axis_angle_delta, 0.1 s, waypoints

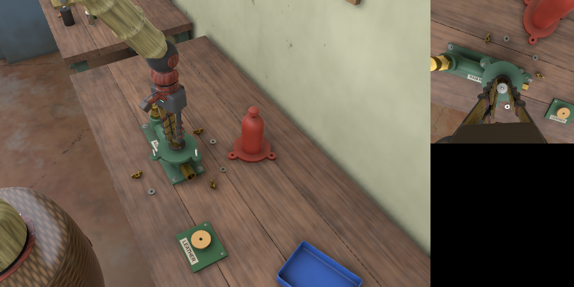R 575 31 134, 1 0 -100, 2 -100 0, 24. Camera 100 -603 902, 49 49 -72, 67 -74 -3

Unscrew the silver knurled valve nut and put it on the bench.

position: -0.1 0.0 0.0; rotation: 0.00 0.01 1.00 38.6; gripper: 1.6
